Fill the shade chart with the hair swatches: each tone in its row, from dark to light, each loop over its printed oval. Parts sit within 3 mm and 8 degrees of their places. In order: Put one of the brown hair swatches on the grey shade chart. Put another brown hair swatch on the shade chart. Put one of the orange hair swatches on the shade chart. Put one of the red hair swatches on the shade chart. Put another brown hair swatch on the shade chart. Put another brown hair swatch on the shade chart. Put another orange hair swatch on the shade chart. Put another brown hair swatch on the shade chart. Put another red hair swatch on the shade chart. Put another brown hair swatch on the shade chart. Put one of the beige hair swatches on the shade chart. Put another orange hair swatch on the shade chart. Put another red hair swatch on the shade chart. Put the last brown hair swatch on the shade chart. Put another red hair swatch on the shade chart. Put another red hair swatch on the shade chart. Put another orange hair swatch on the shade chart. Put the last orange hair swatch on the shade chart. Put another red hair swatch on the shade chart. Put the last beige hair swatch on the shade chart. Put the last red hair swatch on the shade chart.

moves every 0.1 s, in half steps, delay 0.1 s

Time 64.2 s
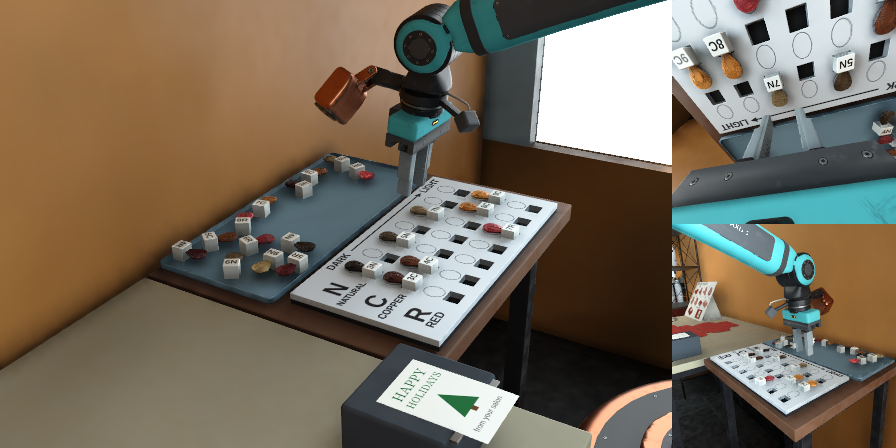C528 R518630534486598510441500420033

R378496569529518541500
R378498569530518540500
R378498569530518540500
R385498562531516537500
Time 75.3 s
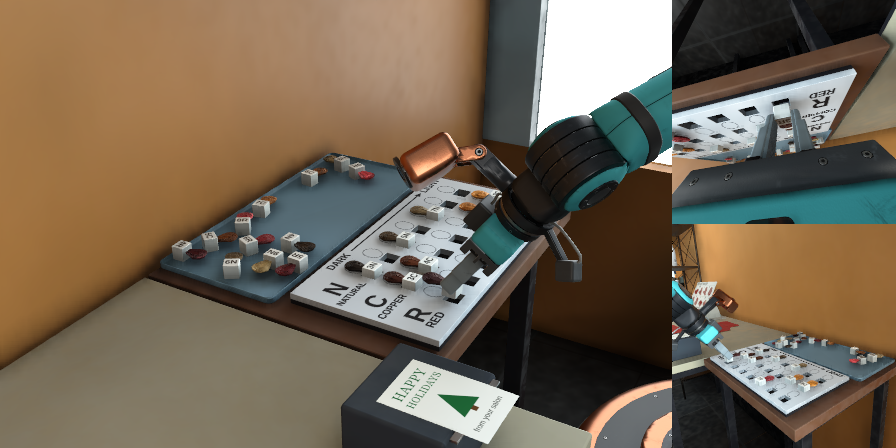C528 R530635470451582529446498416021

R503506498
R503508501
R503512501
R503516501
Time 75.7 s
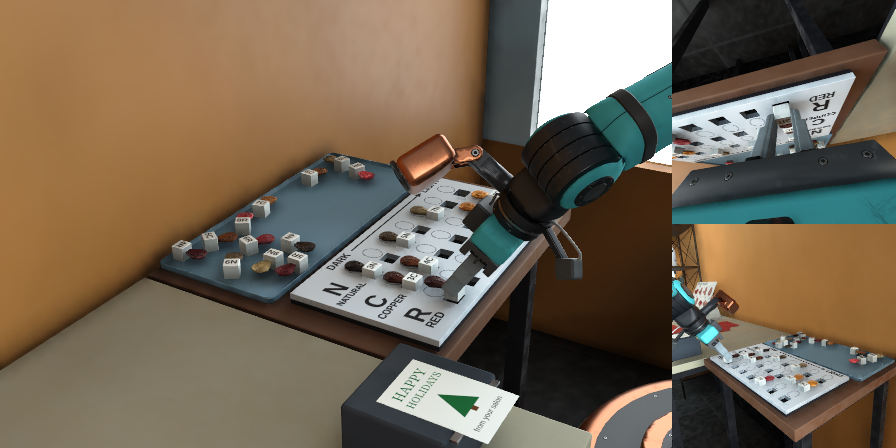C528 R530636470453584528446498416021

R502512499
hold
hold
hold
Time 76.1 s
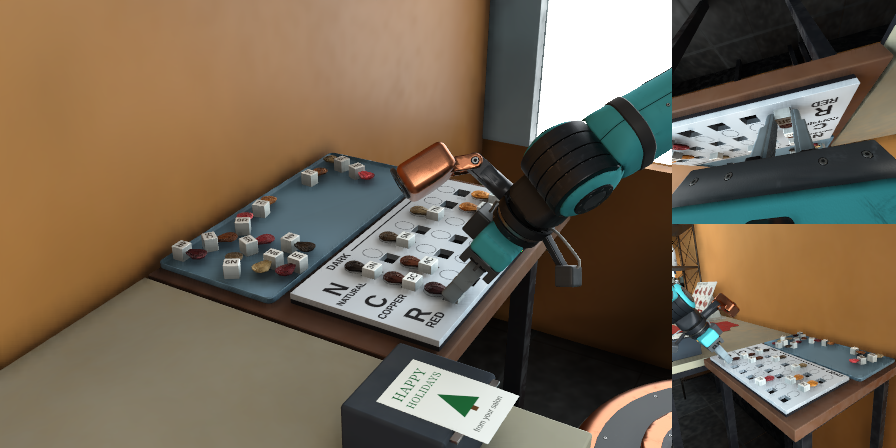C528 R530638470453583528446498416021

R502498499500500500510
hold
hold
hold
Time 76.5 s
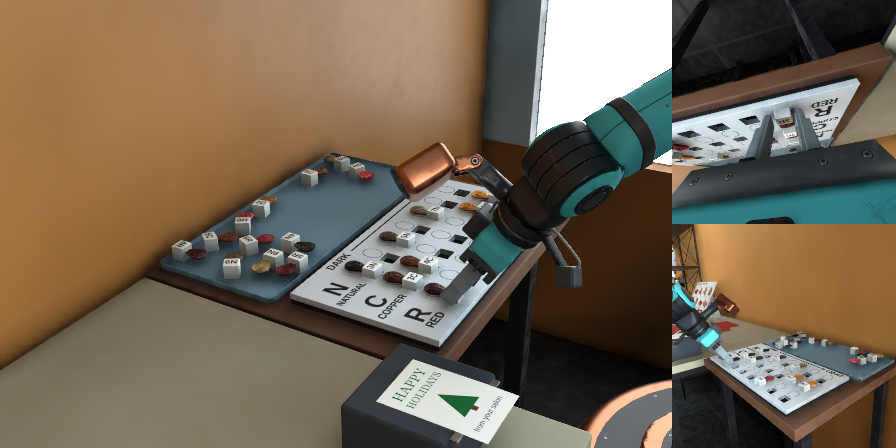C528 R530638470453584528446498416031

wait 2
R501480502
R498462501
R487450506499506498500
R470450509498512497500
R443464518496524493500
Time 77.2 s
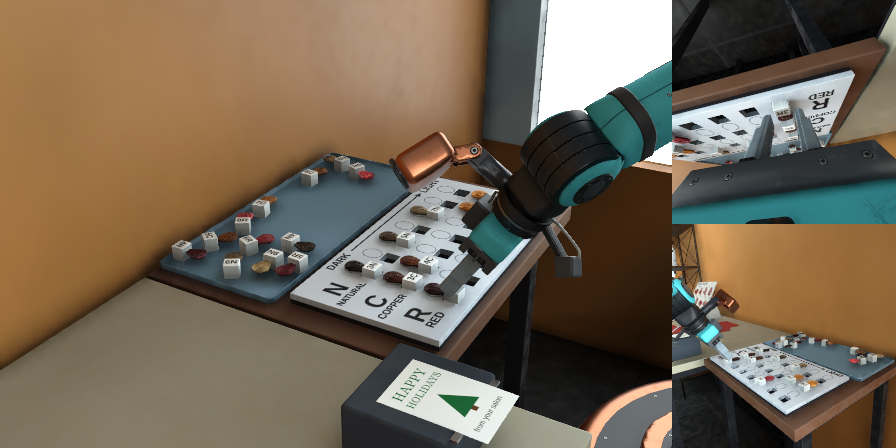C528 R529633470453584528445498417031

R418480524495534492500
R396492531494542490500
R383498537492548488500
R377498538491550489500
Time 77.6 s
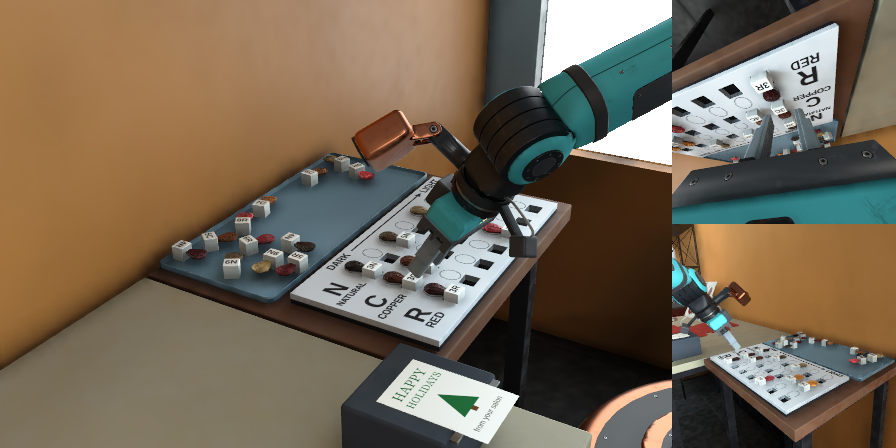C528 R516630474463587533431498428031

R374498540492552491500
R374498540490552492500
R374498540488552493500
R374498540488552493500
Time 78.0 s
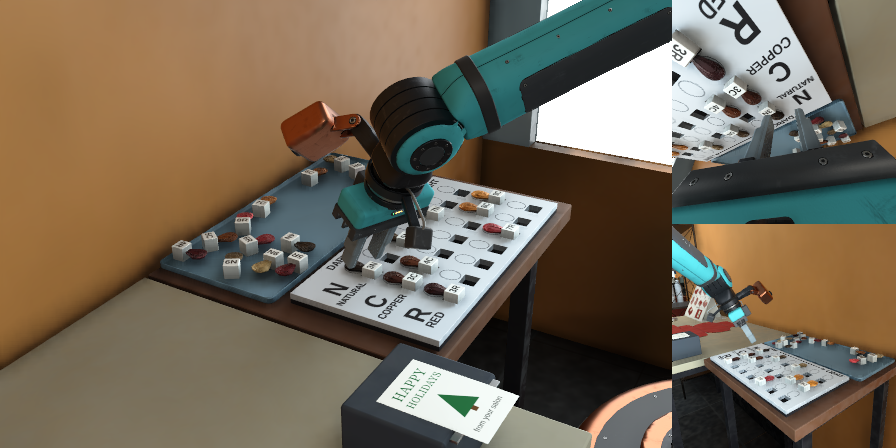C528 R496630480478591536413499451031

R374498540487552494500
R374498540487552494500
R377500541488552496500
R384506538489548498500
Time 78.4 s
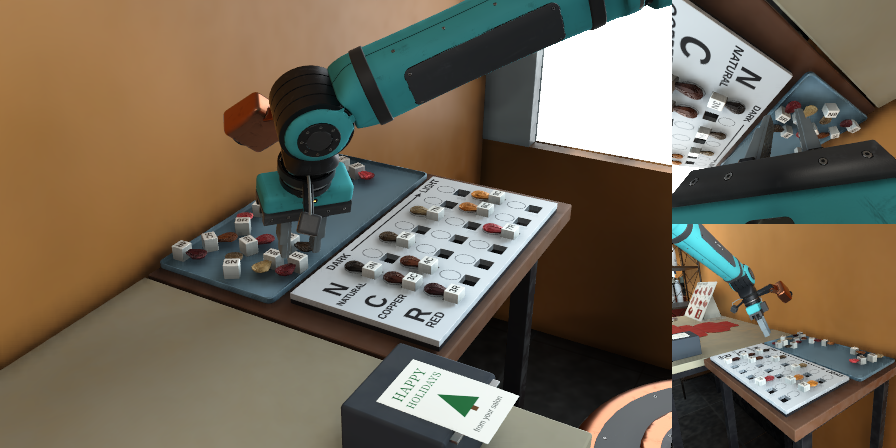C528 R476630486492594534403500477031

R396512533489542498500
R420520527490532499500
R444526519493524500500
R469520510
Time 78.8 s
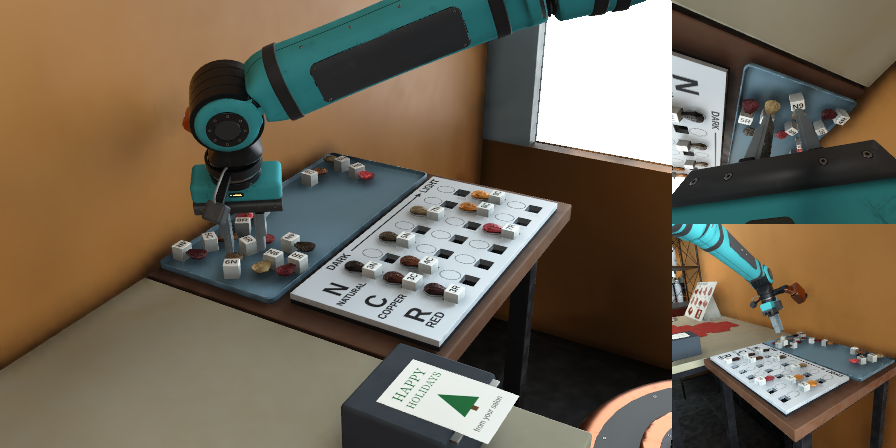C528 R460632491500596529400501500031

R484510505
hold
hold
hold
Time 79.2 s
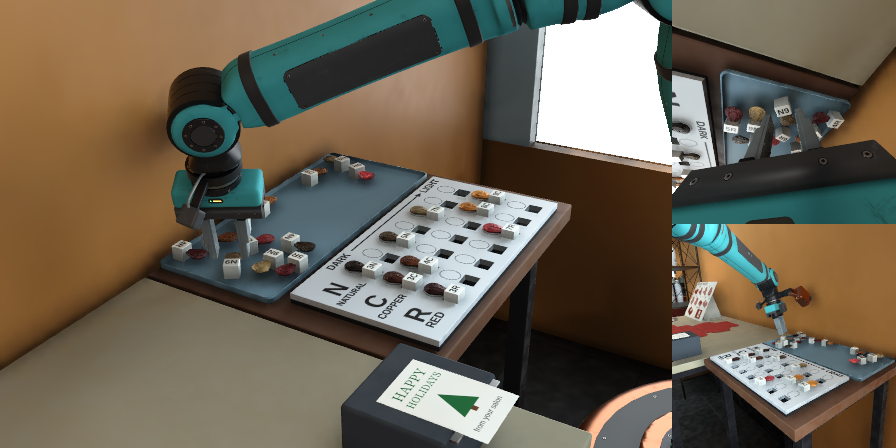C528 R457635492502596528400500504031

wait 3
R504496502
hold
hold
R501498502
hold
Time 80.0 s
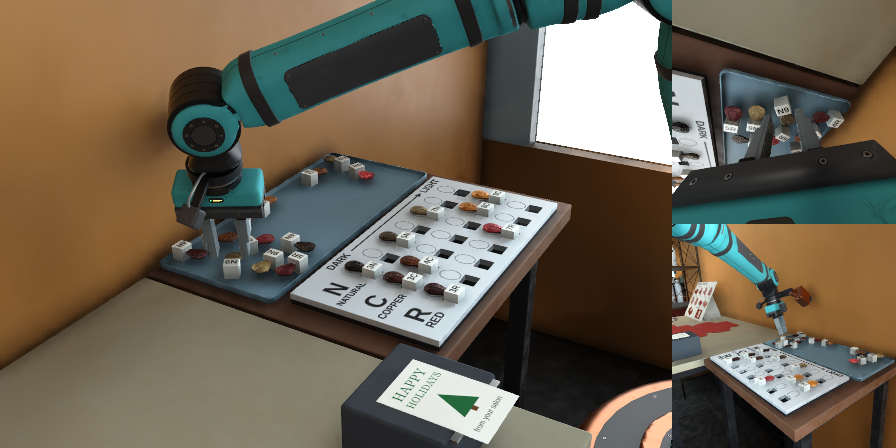C528 R457634493501596528400500504031

hold
R503510501500498500500
R503524501500496500500
R503530501
R502526499
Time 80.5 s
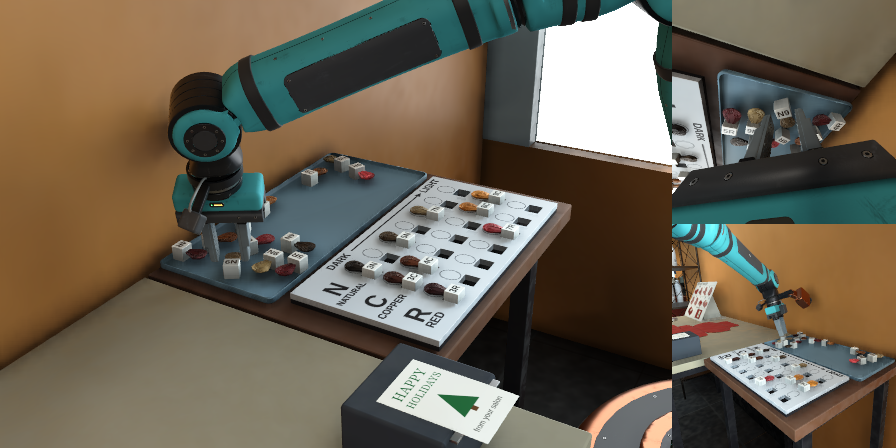C528 R457638493501596528400501503031

R502514499
hold
hold
R503498501498500501483
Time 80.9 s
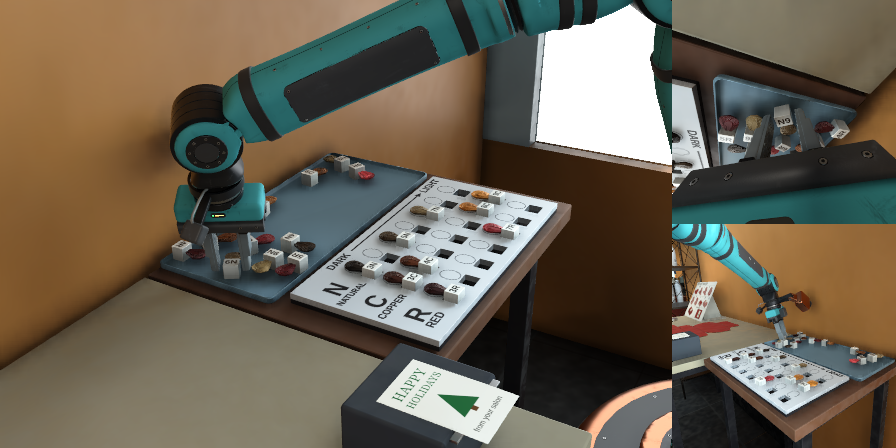C528 R457640492501596528400500502031

hold
hold
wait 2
R501498502501500502490
hold
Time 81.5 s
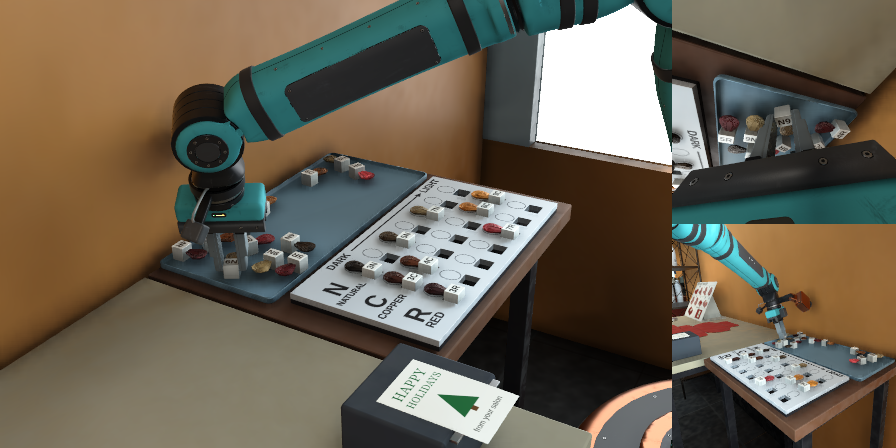C528 R457640493501596527400500502021

hold
R503498501500500500500
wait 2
R502480499
R503462501500498500500
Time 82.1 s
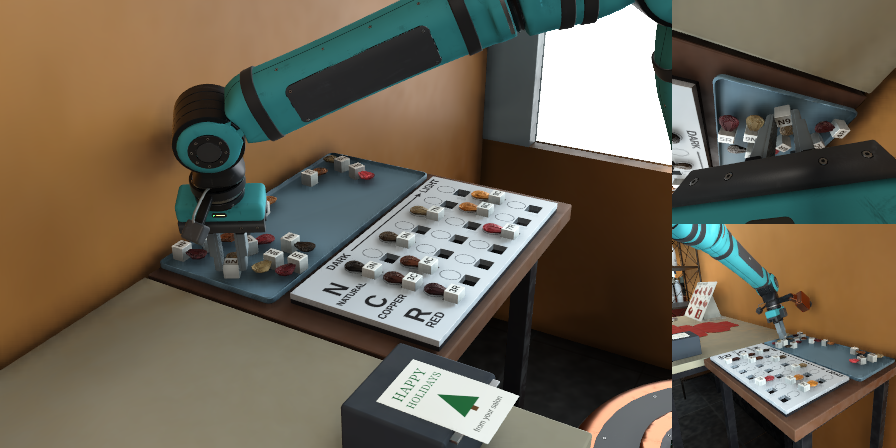C528 R457639493501596528400500502021

R516444506500494500500
R535440513500486500500
R564446523500474500500
R591456532500462500500
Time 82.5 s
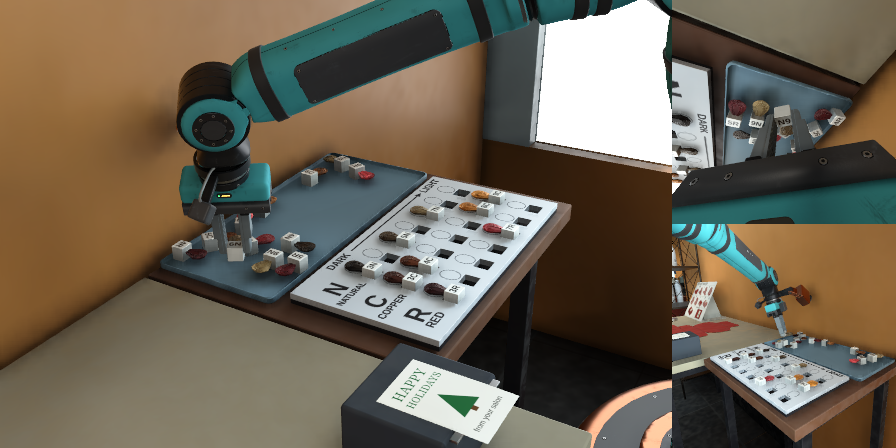C528 R461631494499596527400500496021

R613472539500452500500
R628484544500446500500
R634494547500442500500
R637496548500440500500
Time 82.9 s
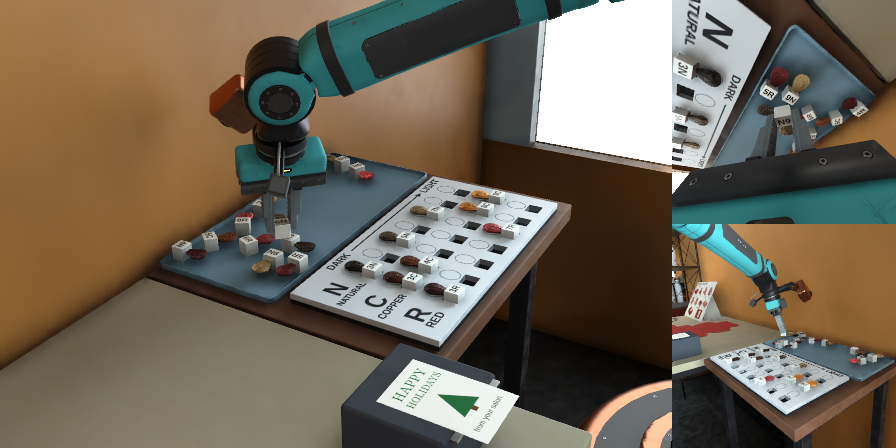C528 R480628501491596526405500468021

R638498549500440500500
R638498549500442500500
R637502548500442500500
R636508546500442500500
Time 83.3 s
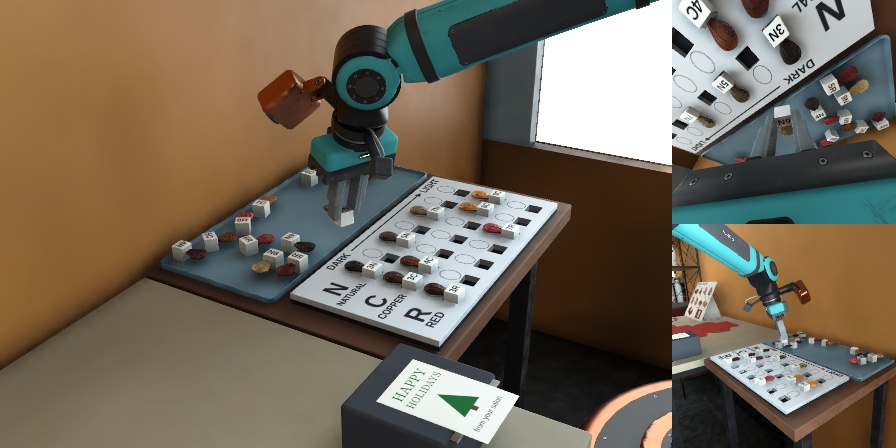C528 R501628508483596521420500439021

R630518543500446500500
R615526538502452499500
R590532530503462501500
R563532521502472499500
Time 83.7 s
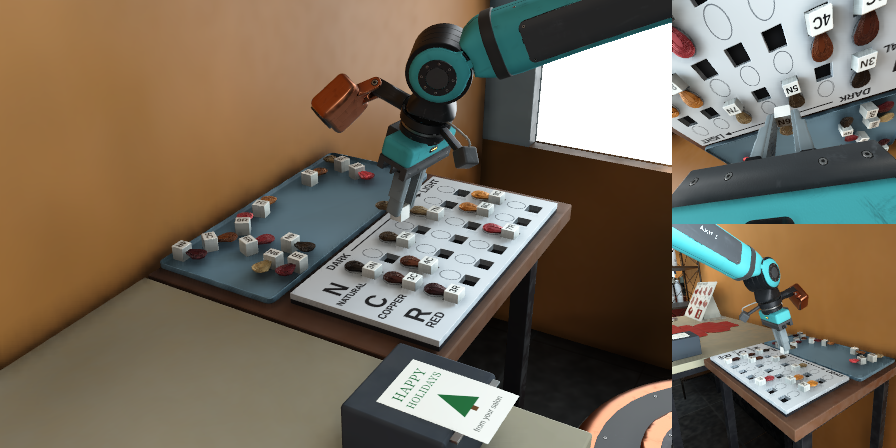C528 R520632515478596516440500420021

R539524513500484500500
R519514507500492500500
R508504502
hold
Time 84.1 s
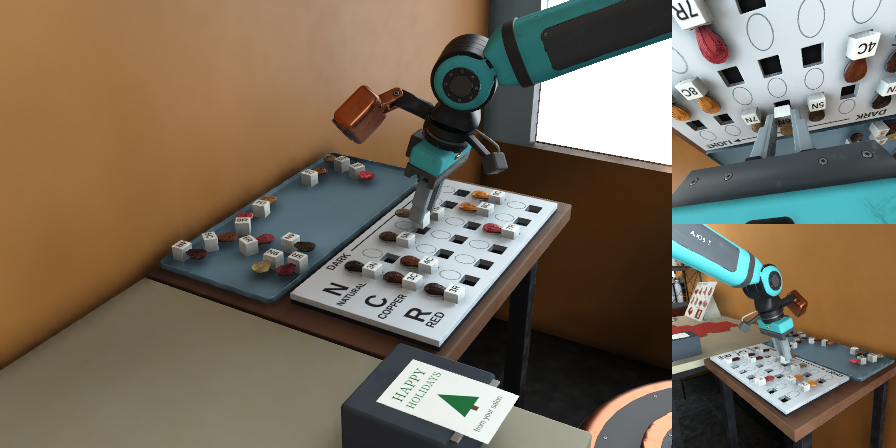C528 R525635517477596515446500416021

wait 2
R502502499
R502508499
R502518499
R502522499
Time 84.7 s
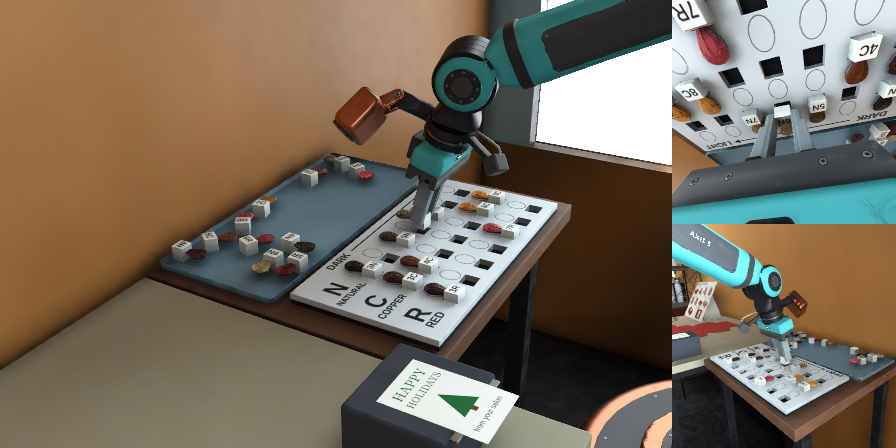C528 R525636516477596515446500416021

R500518500
R500512500500500500512
hold
hold
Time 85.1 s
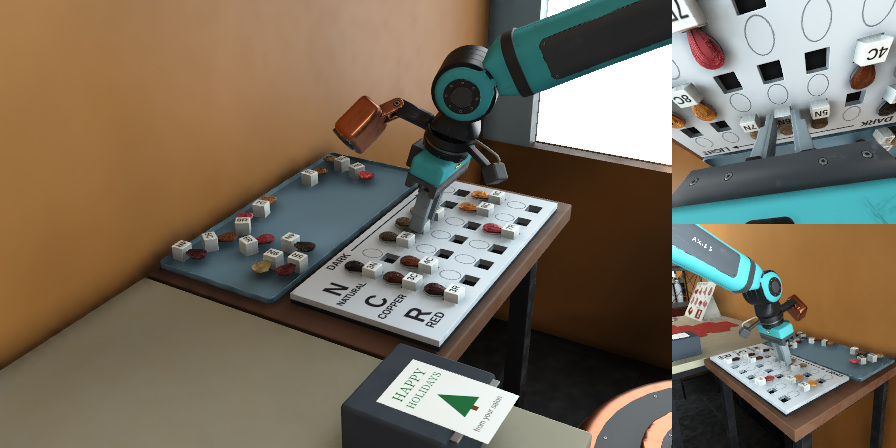C528 R524639516477596515446500416033

hold
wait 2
R502480499
R501462502
R495448515501502502500
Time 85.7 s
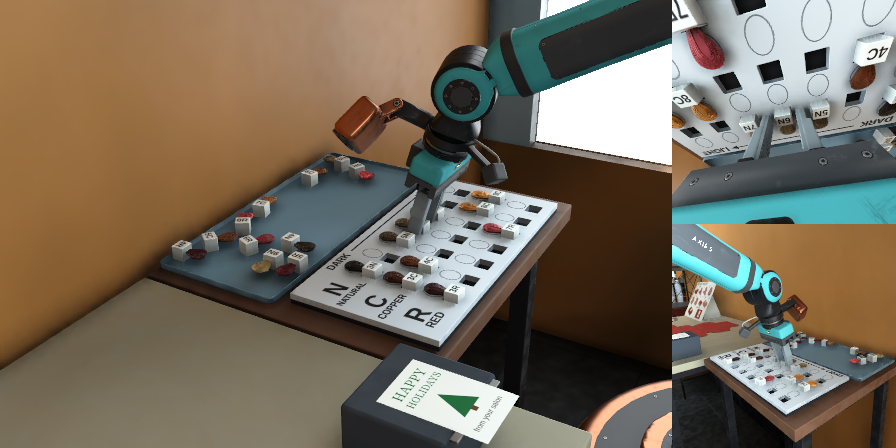C528 R525637516477596515446500416033

R487444532503502505500
R476458558506504510500
R465476582509508513500
R455490605511510517500
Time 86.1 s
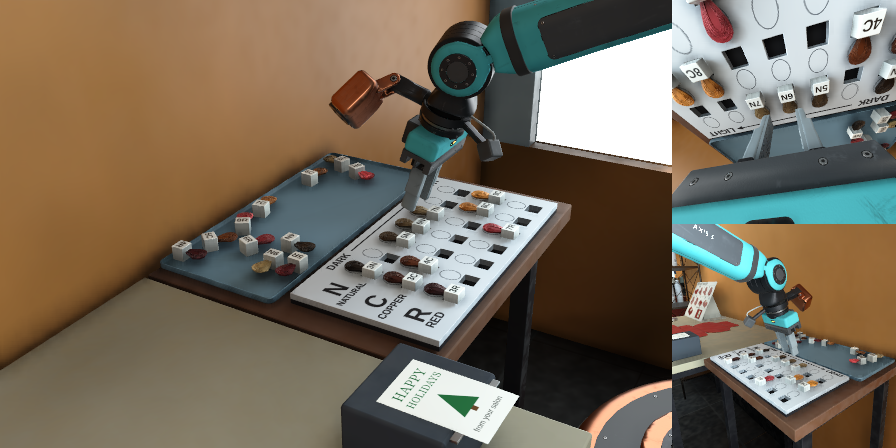C528 R521630524473595518444500417033

R448496619514510517500
R446496627516510521500
R445496630517512520500
R445498630517512520500
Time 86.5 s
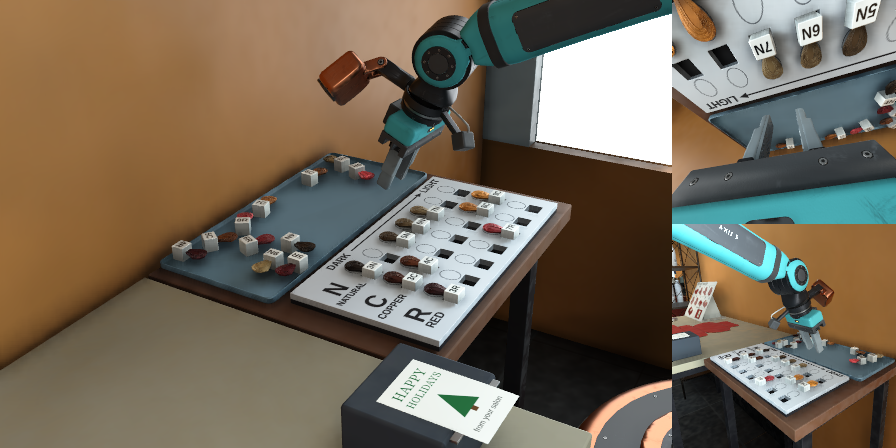C528 R513630543465590526440500420033

R444498628517512520500
R444498628517512520500
R444496628517512520500
R449500620516510518500
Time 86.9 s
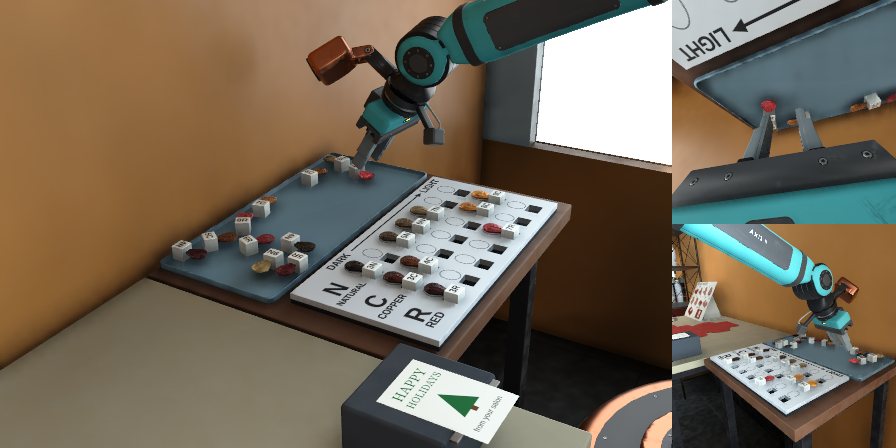C528 R504630563459584536434500424033

R453504608515510516500
R464512585513508513500
R476520558509506511500
R485518533
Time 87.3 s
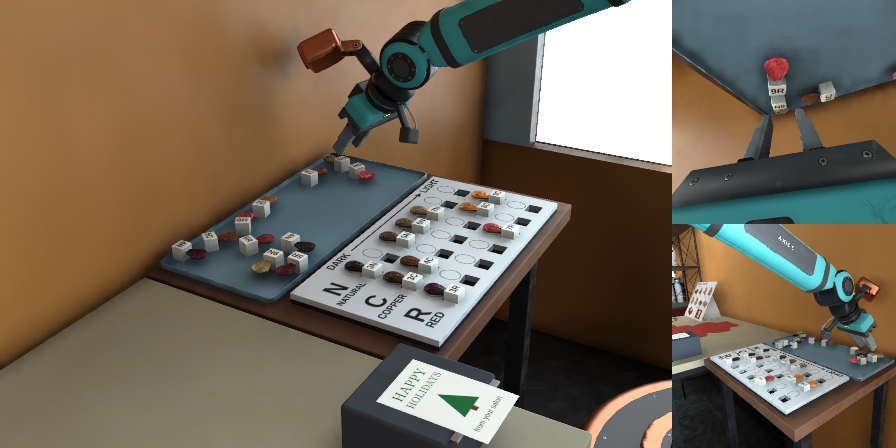C528 R497632578455578543431500428033

hold
hold
hold
hold
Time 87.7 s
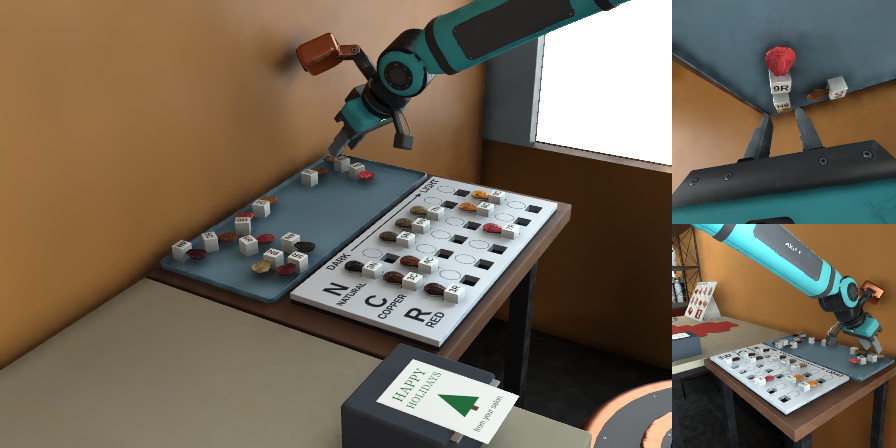C528 R496633580454577544431500428033

hold
hold
hold
R501498497
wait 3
R501510497502504499500
R501522497502508499500
R501528497
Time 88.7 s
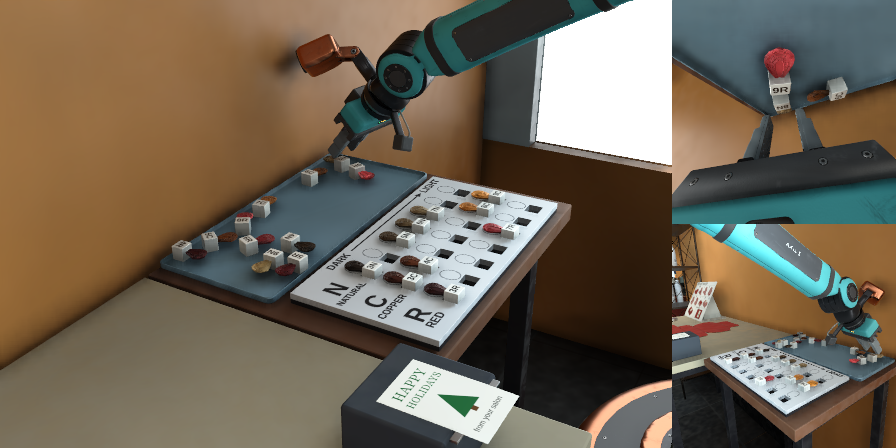C528 R496635580455577545430500429033

R501526497
hold
hold
R502500499
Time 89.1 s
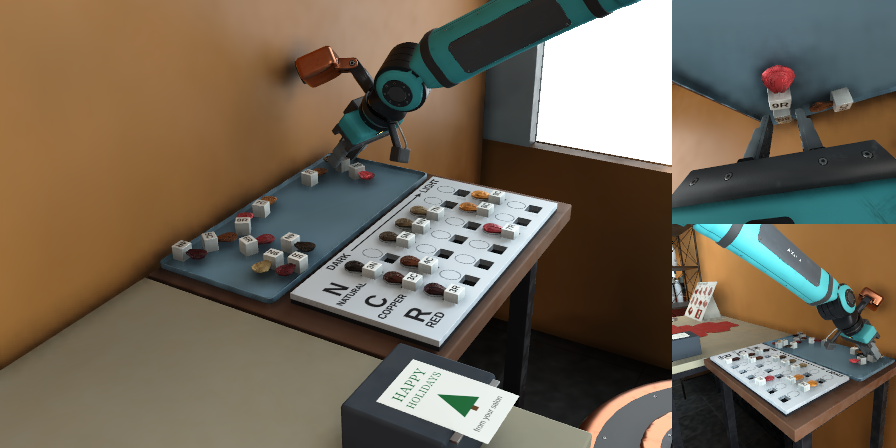C528 R496639580456577546428500430033

R502498499500500500481
hold
hold
hold
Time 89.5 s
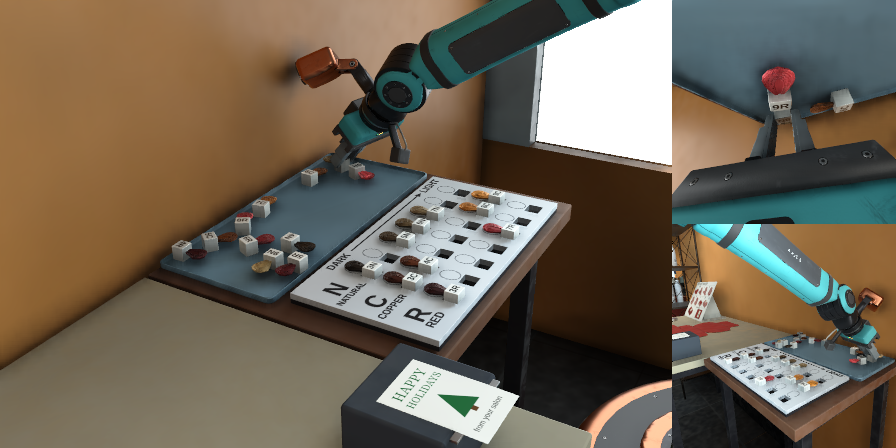C528 R496639580456577546428500430021

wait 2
R502478499500500500490
R504460495
R513444487
R527442471500496500500
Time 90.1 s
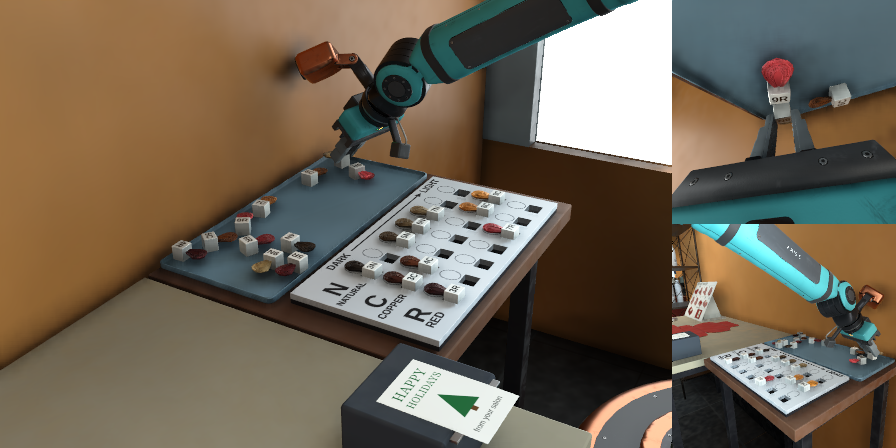C528 R496634579456577546428500431021

R547450451500492500500
R565464430500490500500
R582478412500488500500
R592488403500486500500
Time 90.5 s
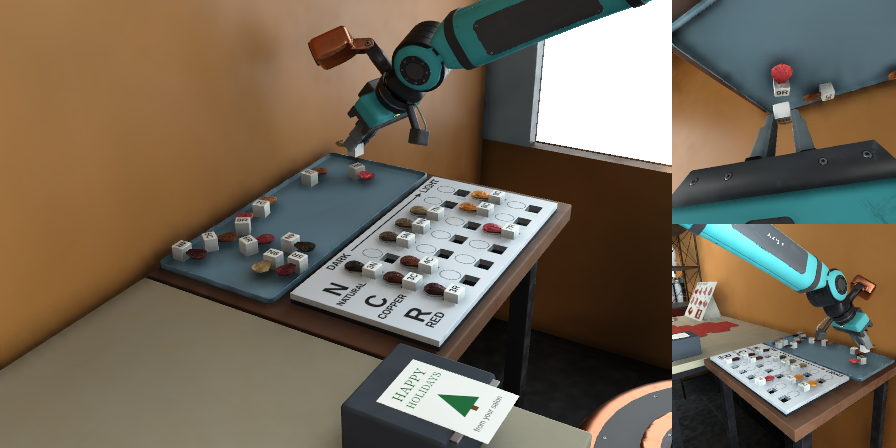C528 R505628570453577544431501427021

R598494397500484500500
R599498394500482500500
R599500394498482501500
R599504394497484499500
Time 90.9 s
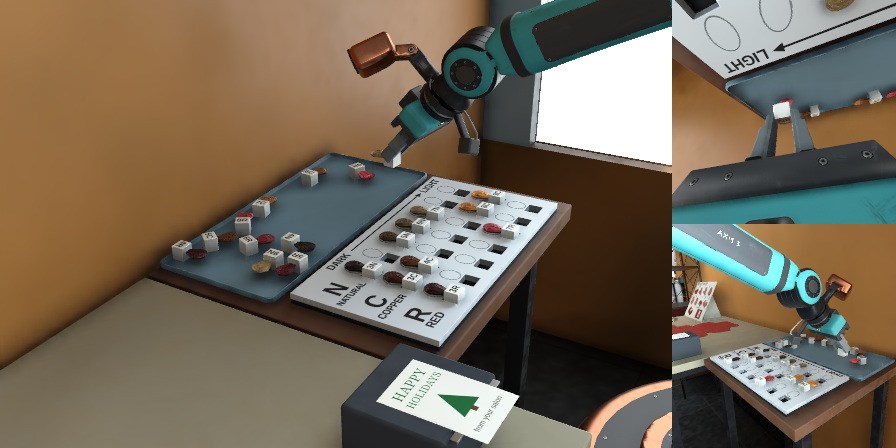C528 R520628554449576540438501421021

R594514402497486499500
R584524413499486498500
R566532432
R545532452500492500500
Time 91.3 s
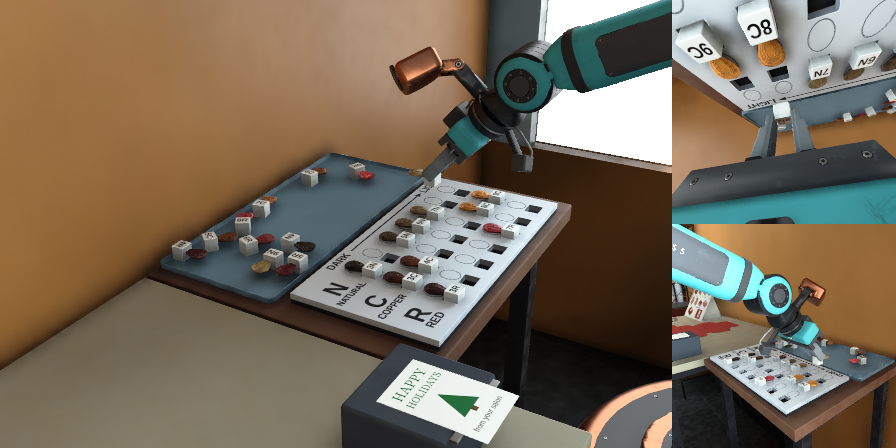C528 R534631540447577536444500417021

R528524473
hold
hold
hold
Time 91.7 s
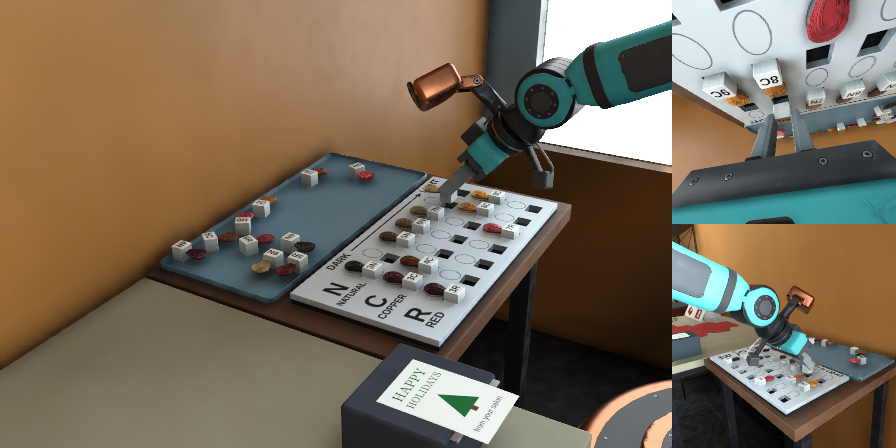C528 R537634537446577535446500416021

hold
R502498499
hold
R502500499
R502502499
R503510498498500501500
R503518498
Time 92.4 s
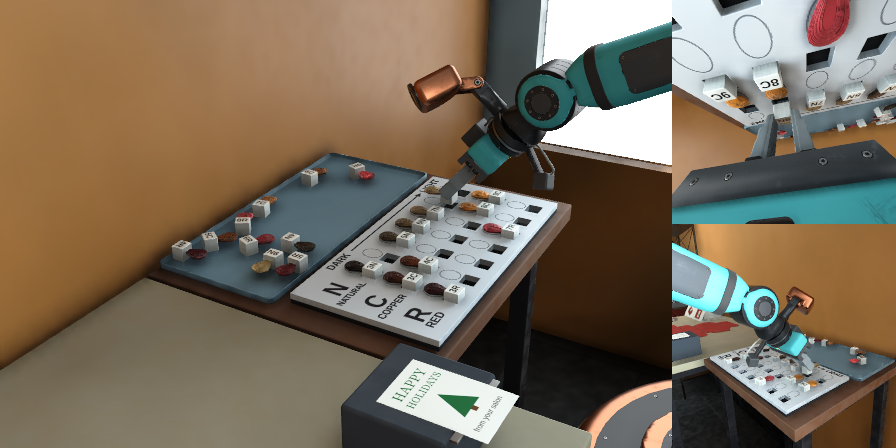C528 R537635536446577535446500416021

R503522498
hold
R502512499499500498500
hold
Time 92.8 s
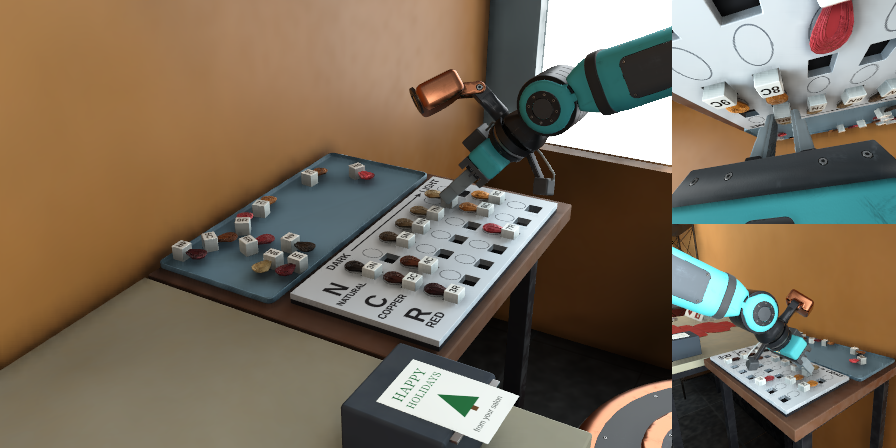C528 R537636536445576535446500416021

hold
hold
hold
R502498499500500500512
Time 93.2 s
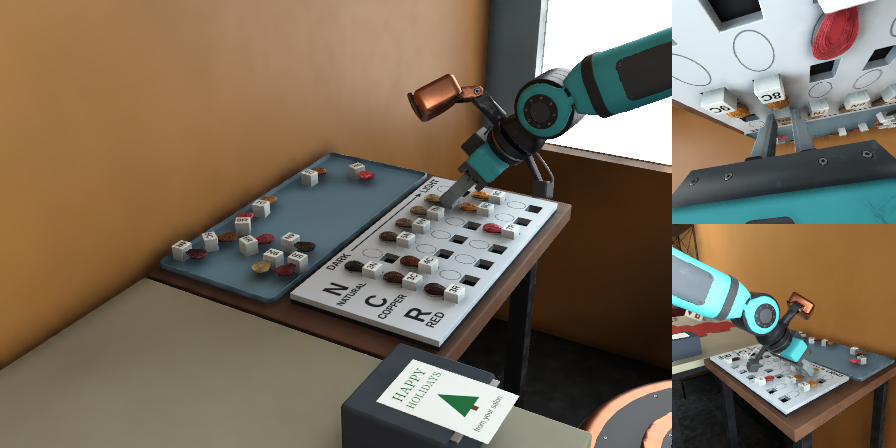C528 R537638536446577534446500416021

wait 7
R503498501
hold
hold
hold
R502480499
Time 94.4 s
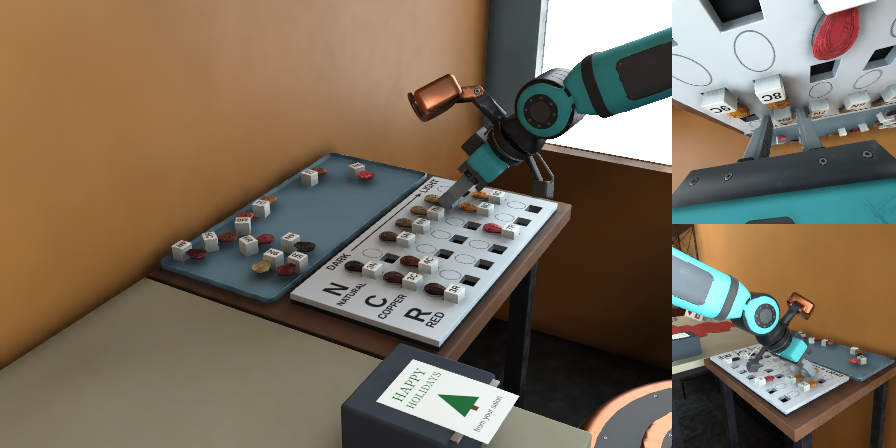C528 R537638536446577534446500416033

R500462500
R490452506496510498500
R475454513492522495500
R455466526487538491500
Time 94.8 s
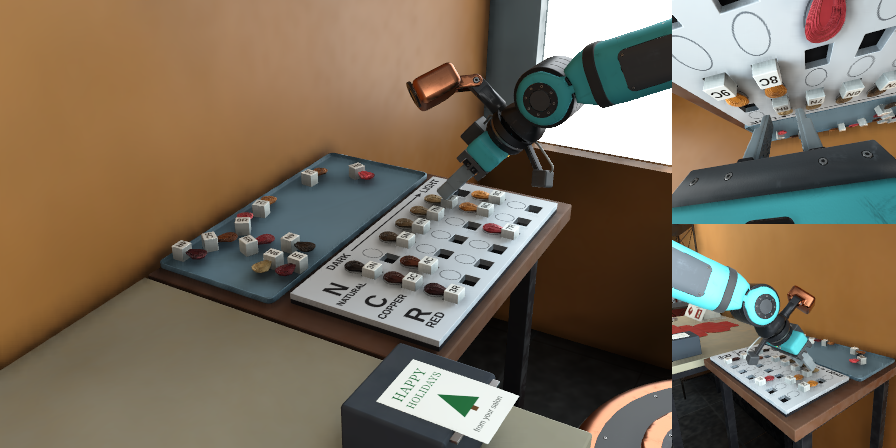C528 R536632537448578535443499418033

R437480535481550489500
R422490545475564487500
R407496552471576488500
R398498556466586491500
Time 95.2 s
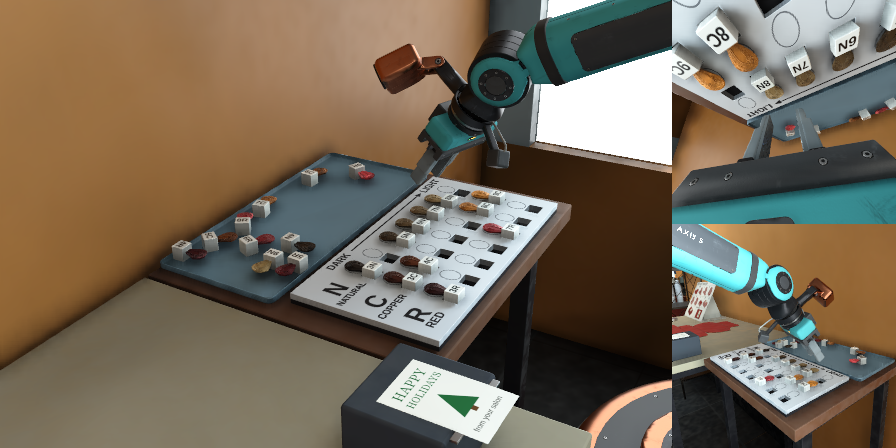C528 R525630543466586538420494440033

R393498559463590495500
R390498558462592500500
R390498558463592505500
R390498558462592510500
